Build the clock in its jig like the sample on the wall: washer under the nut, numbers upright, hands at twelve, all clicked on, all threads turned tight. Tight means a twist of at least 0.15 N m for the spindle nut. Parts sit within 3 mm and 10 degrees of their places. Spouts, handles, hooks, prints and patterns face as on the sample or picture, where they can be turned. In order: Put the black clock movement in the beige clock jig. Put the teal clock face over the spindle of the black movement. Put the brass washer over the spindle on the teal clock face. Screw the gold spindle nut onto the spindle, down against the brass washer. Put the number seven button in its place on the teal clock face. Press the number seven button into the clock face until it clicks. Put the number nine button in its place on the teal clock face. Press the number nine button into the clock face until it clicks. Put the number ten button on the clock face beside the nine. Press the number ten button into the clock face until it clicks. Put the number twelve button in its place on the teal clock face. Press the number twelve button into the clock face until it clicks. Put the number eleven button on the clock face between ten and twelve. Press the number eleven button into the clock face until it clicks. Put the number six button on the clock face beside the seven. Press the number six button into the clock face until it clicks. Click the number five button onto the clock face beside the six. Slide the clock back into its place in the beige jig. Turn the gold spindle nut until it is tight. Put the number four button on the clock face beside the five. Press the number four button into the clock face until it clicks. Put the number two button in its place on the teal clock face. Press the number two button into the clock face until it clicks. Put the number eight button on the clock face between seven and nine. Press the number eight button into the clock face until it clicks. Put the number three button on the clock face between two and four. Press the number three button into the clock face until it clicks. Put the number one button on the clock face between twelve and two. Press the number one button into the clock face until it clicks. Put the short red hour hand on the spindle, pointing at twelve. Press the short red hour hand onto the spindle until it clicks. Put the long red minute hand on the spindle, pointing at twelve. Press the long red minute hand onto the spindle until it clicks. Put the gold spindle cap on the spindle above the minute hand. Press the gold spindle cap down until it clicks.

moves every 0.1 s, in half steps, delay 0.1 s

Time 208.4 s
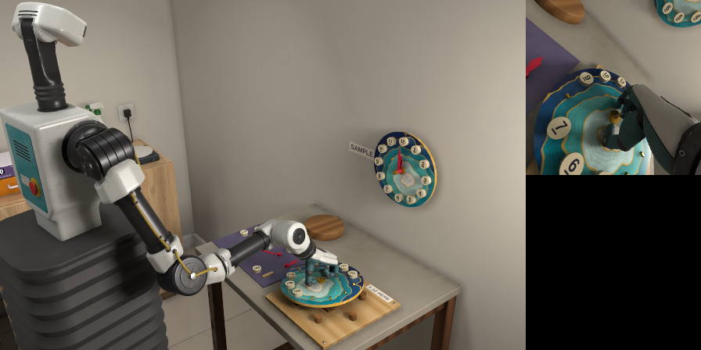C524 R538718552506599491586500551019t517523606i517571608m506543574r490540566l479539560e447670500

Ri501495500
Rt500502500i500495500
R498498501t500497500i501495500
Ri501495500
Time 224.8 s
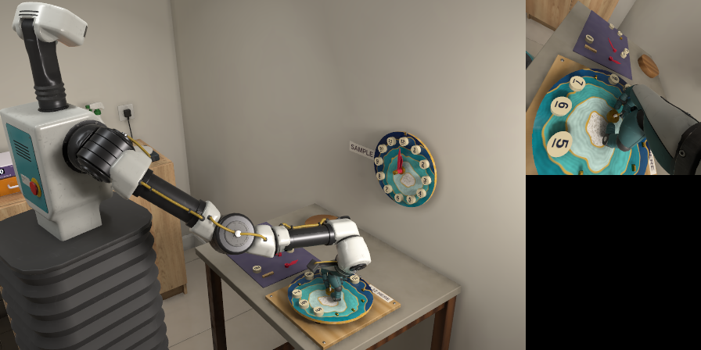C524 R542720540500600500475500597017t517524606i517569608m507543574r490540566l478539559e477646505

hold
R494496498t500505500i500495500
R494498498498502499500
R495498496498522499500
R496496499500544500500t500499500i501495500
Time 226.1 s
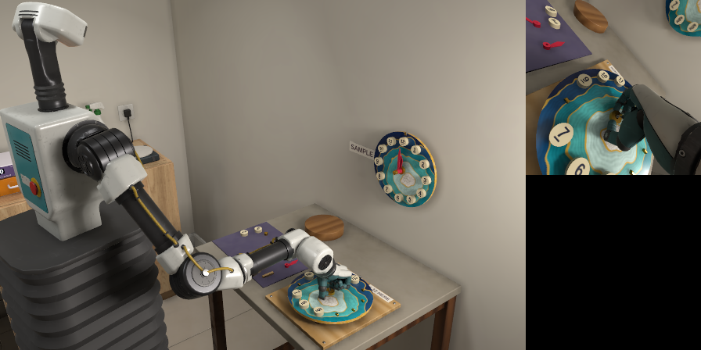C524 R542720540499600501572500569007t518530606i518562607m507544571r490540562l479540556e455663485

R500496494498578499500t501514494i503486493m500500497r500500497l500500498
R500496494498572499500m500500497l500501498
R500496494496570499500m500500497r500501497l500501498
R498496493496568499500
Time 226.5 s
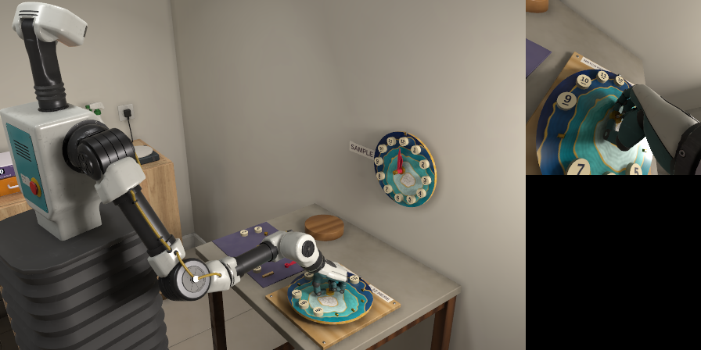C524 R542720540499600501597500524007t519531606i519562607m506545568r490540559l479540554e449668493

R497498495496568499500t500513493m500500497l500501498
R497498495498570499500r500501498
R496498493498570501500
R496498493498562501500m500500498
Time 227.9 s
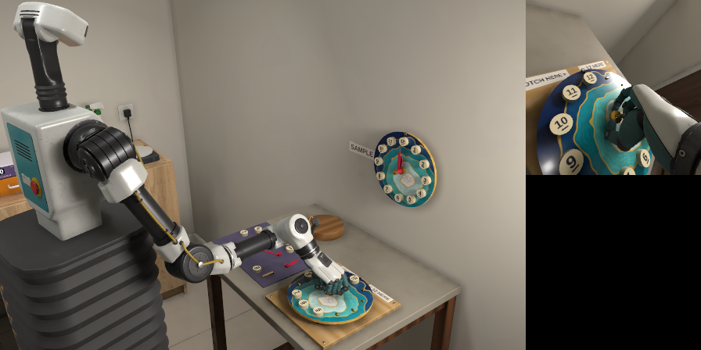C524 R542720540500600501586500450008t518531607i520562608m506545563r490543556l478541551e450669511

R494496492498498501500t500495501i500504499
R495498494498486501500t499493501i499507499m500500502r500499502l500500502
R497498497500468500500t499493501i499506499m500499506r501496503l500499504
R500496500500444500500t499496499i497504500r500499505l500499503
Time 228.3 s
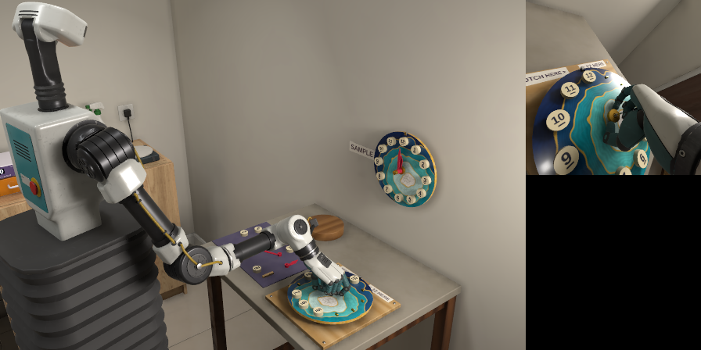C524 R542720539500600500591500459018t517524608i519569608m506545565r490542558l478541553e449670508

R500496500500426500500i498501500m500500506r500499503l501498505
R500496500500418500500t500500498i498499500m500500505r500501505l501500503
R499496502502418499500t500501499m500499505r500499505
R499496502502432499500r500499505l500500502
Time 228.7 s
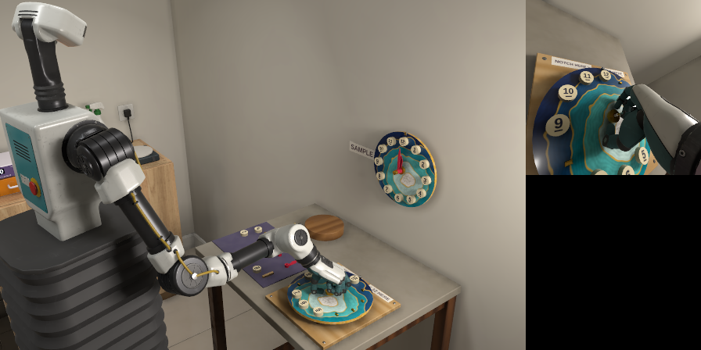C524 R542720539500600500599500510019t517523606i517570608m506544572r490541563l478540557e449669495

R498496501501450498500r500500502
R498496501500472500500r500500501
hold
Rl501499501
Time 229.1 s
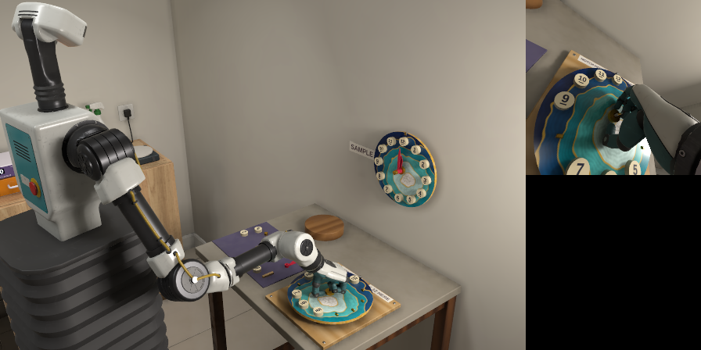C524 R542720539500600500594500534018t517524606i517570608m506543574r490540566l478540559e450667489

hold
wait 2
R500496500
R502498501
hold
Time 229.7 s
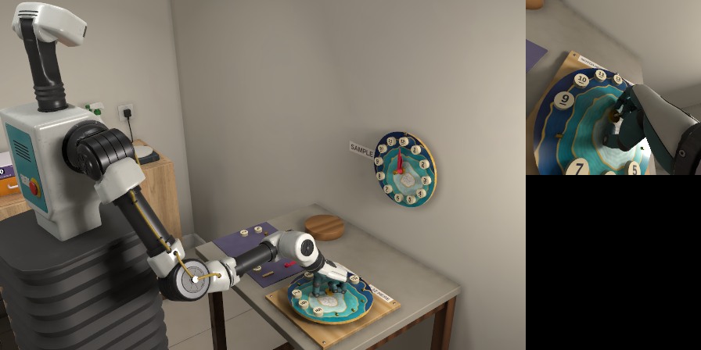C524 R542720539500600500594500533018t517524606i517570608m506543574r490540566l479539560e450667490

hold
hold
R498498501t501504500i501495500
R497500503
hold
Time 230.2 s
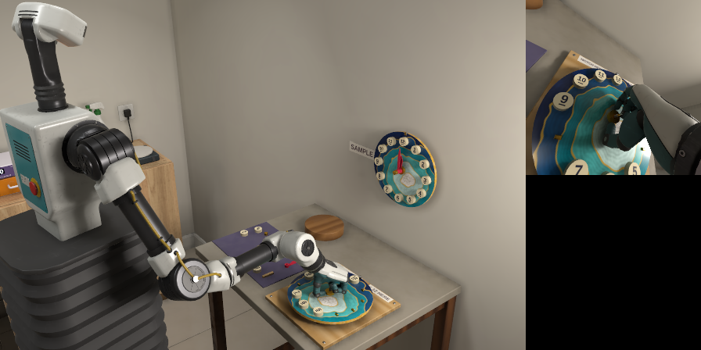C524 R542720540500600500594500533014t517526606i518566607m506543574r490540566l479539560e450667490

R499498502500502500500t500500501i500495500
R498498501500512500500t499498500
R498498501500524500500i500495500
R496500501500538500500t500503499i500498499
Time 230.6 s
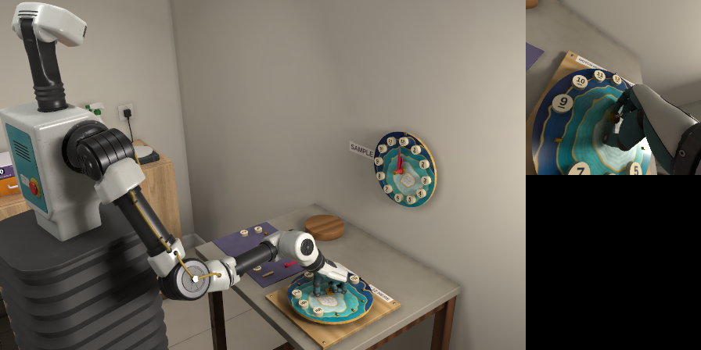C524 R542720540500600501597500526013t517525606i518563608m506543574r490540566l479539560e450668492

R496500499498550499500t501509497i501493496m500500498r500500498l500501498
R496498499498558499500t501515495i502488494m500500497r500500497l501500497
R496498499500558500500t502515494i503486493m500500497
R496498499500548500500t503515494i503485493m500500497r500500497l501500497
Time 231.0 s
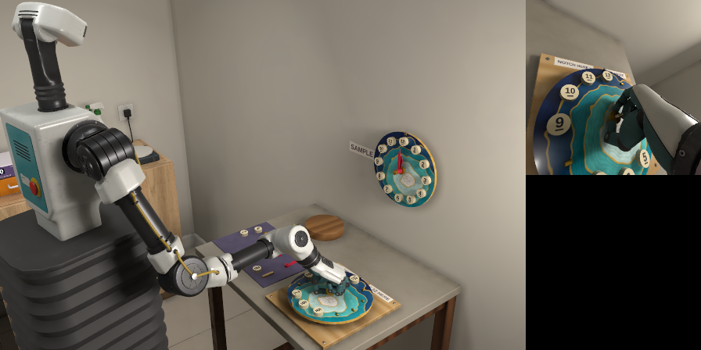C524 R542720540500600501599500489009t515529606i518562607m506543571r490540563l479539557e448670500

R496498499498534501500m500500497r500500497
R498498499498520501500m500500497l500500498
Rm500500497r500500497l500500498
hold
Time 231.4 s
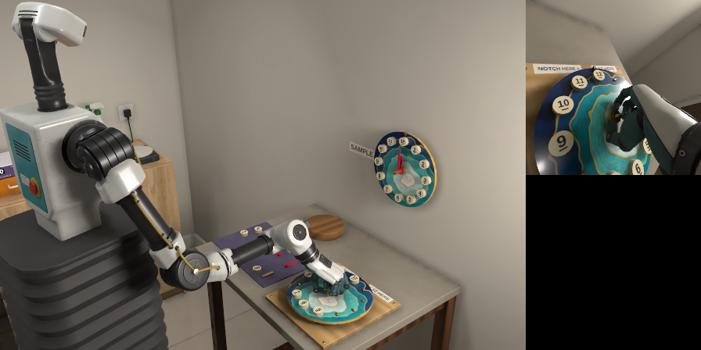C524 R542720540500600500596500474008t513530606i520562607m506543568r490540560l479539555e448670505

Rm500500497r500501497l500501498
hold
Rt507514493m500500497l500501498
Rm500501498r499501499
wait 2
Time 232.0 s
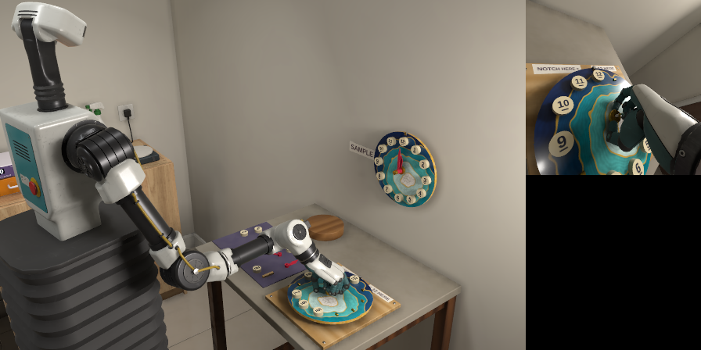C524 R542720540500600500596500474008t514530606i520562607m506544563r490541557l479541552e448670505

R498498499500520500500t508514493m500501499r500501499l500501499
R498498499500540500500
R498498499500552500500
R498498499500548500500r500502499
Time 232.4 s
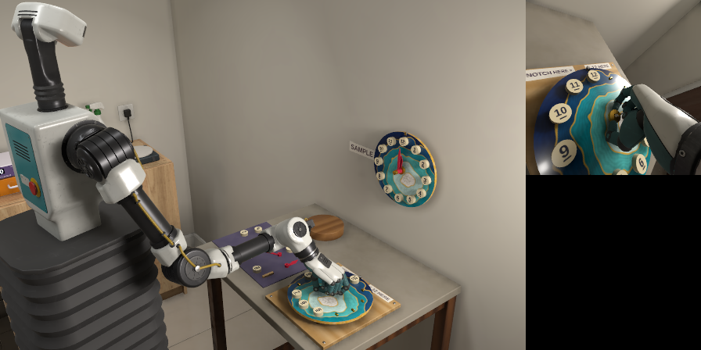C524 R542720540500600500589500454007t519531606i520561607m506545562r490542556l478542551e449669511

R495498496499532502500
hold
R493498496
hold
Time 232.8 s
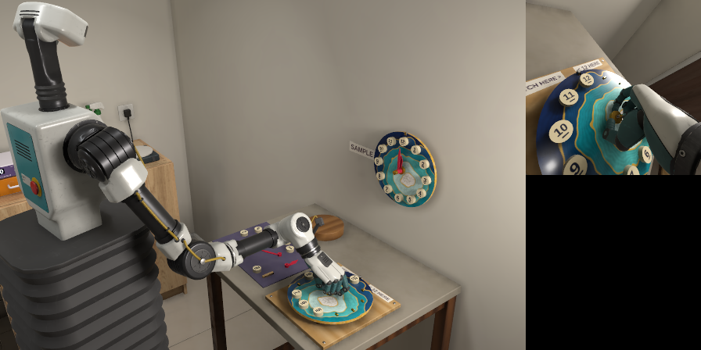C524 R542720540500600501582500442007t520531606i520561607m506545562r490543556l478542551e451668514

hold
Rt500506497i500493497
R493496496t499500500i500499500
Rt500498500i500502500
R495498494498498499500t500495500i500503500
R495498494498478499500t499492499i499507499m500500502r500499502l500499501
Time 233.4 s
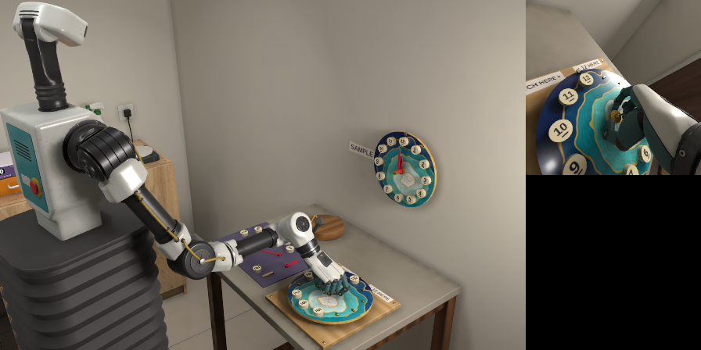C524 R542720540500600500582500442011t520529607i521564608m506545562r490543556l478542551e451668514

R497498497500454500500t497492500i497507499m500498507r500496504l501498505
R499496498502424501500t497497500i497507500m500499509r500499505l500499504
R502496499502404501500i497505500m500499508r500497505l501498504
R502496501501410498500t499502500i497503500m500500505r500500506l500499504
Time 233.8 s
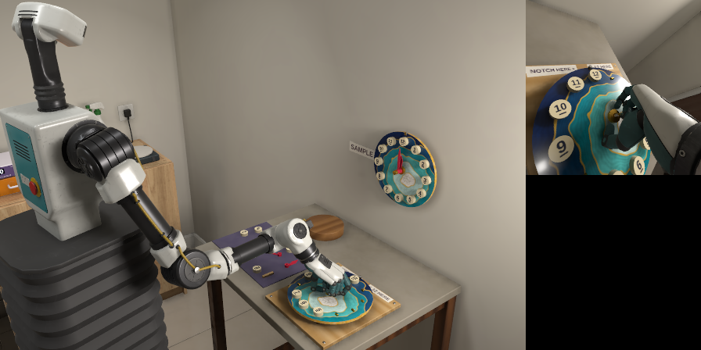C524 R542720539499600500599501484020t517523606i518571607m506544571r490541561l478540555e448670501

R501496502501430498500i498502501m500500503l501499504
R499496504501462498500i498500501l500501503
Rr500500502l501500502
Ri499498500l500500501
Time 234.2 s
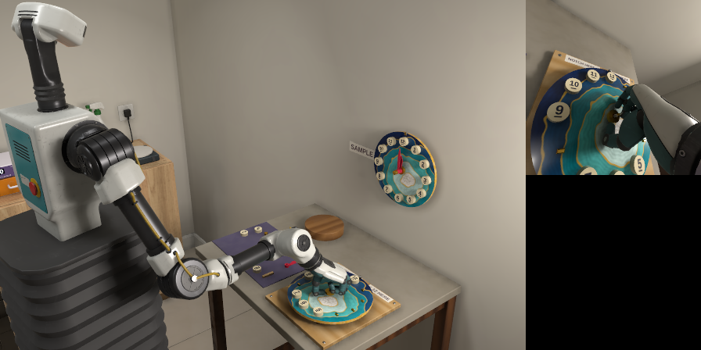C524 R542720539500600500599500516019t517524606i517572608m506544574r490541565l479539559e449669494

Ri499498500
Ri499498500
Rt500504500i500495500
R498498501
R497500503i500495500
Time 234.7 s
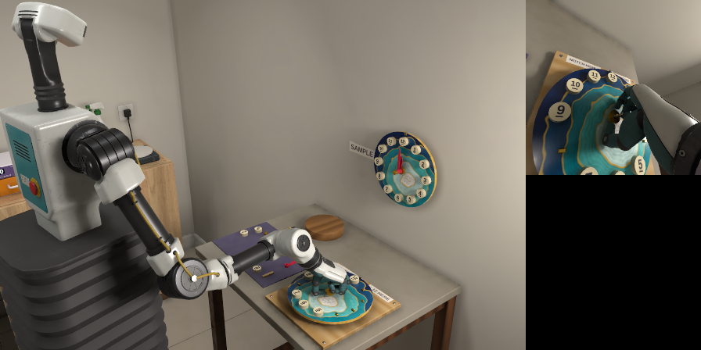C524 R542720539500600500599500516016t517526606i517569608m506544574r490540566l478539560e449669494

Rt500502500i500495500
R497498503500506500500t500497500i501495500
R498498501500516500500i501495501
R498500501499530502500t500502499i500498499r500500499
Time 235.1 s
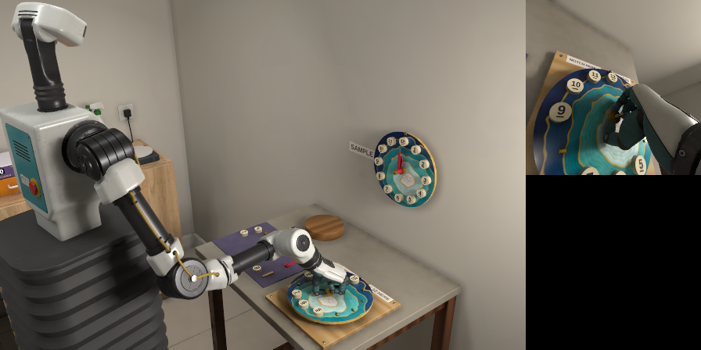C524 R542720540501600500599499513013t517526606i518564608m506544574r490540566l478539560e448669495

R496500501499546502500t501509497i501493496m500500497r500500497l501501498
R494500500500556500500t501515494i502489493l501500497
R494498500500558500500t502514494i503487493m500500497r500500497l501501497
R496498499500554500500t503514494i503486493m500500497r500500497l501500497
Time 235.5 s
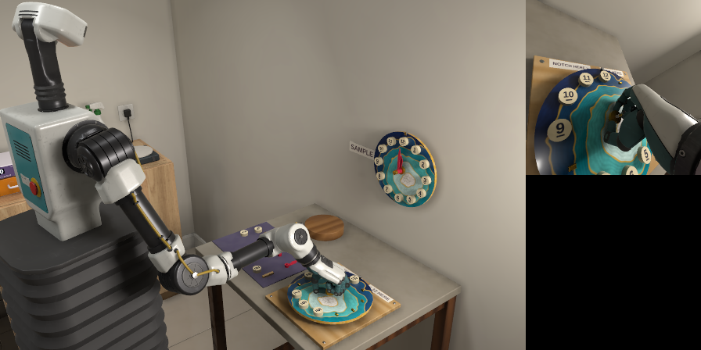C524 R542720540500600501598500482009t516529605i518563607m506544571r490540564l479539557e448670504

R496496499498542499500t504514495i502486494m500500497r500500497
R496496499498528499500m500500497r500500497l500500498
Rm500500497r500500497l500500498
Rm500500497l500500498
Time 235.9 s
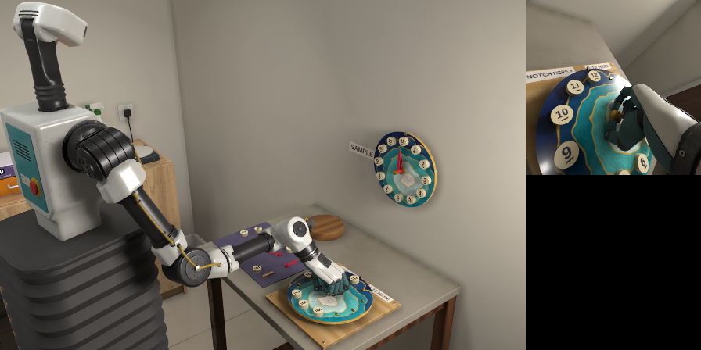C524 R542720540501600500591500458006t518531606i520562607m506544568r490540560l479540555e449670509

Rm500500497r500501497l500501498
hold
Rm500500497l500501498
hold
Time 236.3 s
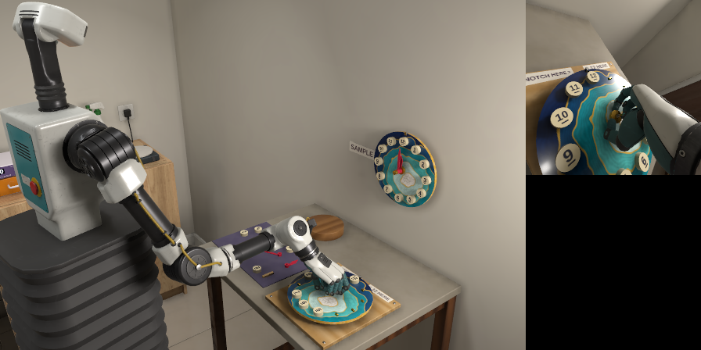C524 R542720540501600500590500457006t519532606i520562607m506544565r491541557l479540552e449670510

Rm500501498r499501499l500501499
hold
Rt500509496i500490495
Rt500503499i500496499m500499500r501500500
Rt500499500i500501500m500499501l500499500
R495496494t500497500i501503500
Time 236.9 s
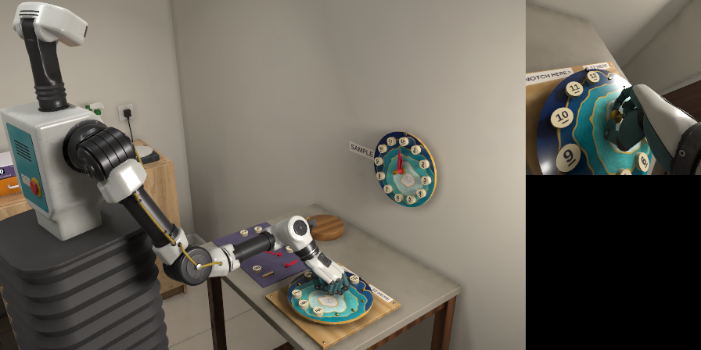C524 R542720540500600500590500457008t519531606i520563608m506545563r491542556l478541551e449670510

R495498494499498502500t499495499i500504499r500499500
R497498495500482500500t499493501i499506500m500499505r499499504l501499504
R501496496500462500500t498493501i498506500m500500506l501499503
R501496496500436500500t499497500i498505500m500500506r499501505l501499506
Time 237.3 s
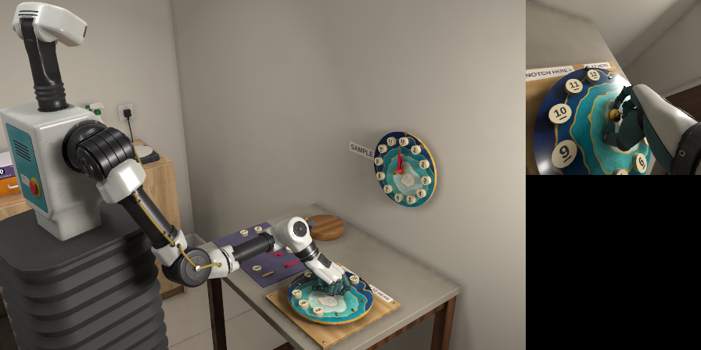C524 R542720539500600500595500468017t518524607i519569607m506544567r490540559l479540554e448670506

R502496499500420500500i498504501m500500506r500500505
R500496500502424499500i498501501m500499505
R499496502502442499500t500504499i499497500r500499503l500500502
R499496502501468498500t500510498i501490497m500500498r500500499l500500499
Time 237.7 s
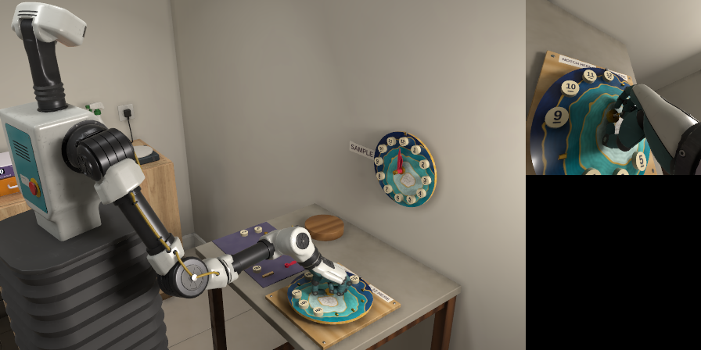C524 R542720539500600500599500516018t517524606i517571607m506543574r490540564l479539558e449668493

R499496502500486500500t501515495i503485494m500500497r500500497l500500497
R499496502t500497501i500502501m500500501r500500502l500500502
Ri499505502m500500502r500500502l500500502
Rt499494501i498506502m500500503r500500502l500500502
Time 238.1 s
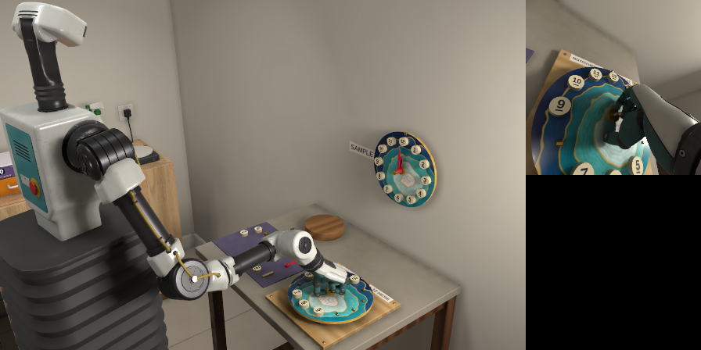C524 R542720539500600500598500522014t517526606i518568607m506543573r490540565l478539559e449668492

Ri499503501r500500501l500500501
Rt500499500i500501500
R498498501t501504500i501495500
R499500504
Rt500504500
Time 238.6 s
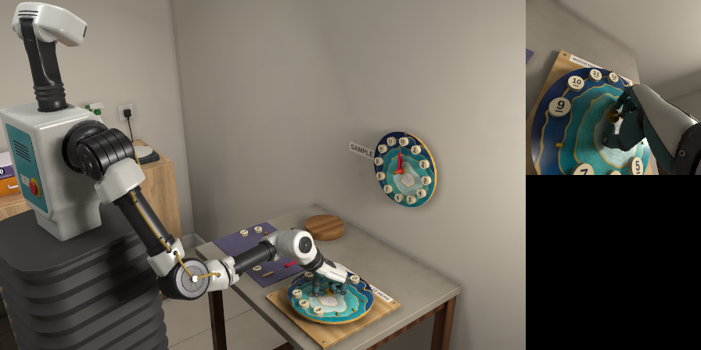C524 R542720539500600500598500522016t517525606i517568608m506543574r490540566l478539559e449668492

Rt500503500i500495500
Rt499498500
Ri500496501
R498498501500508500500t501504498i501496498m500500499r500500499l501500499
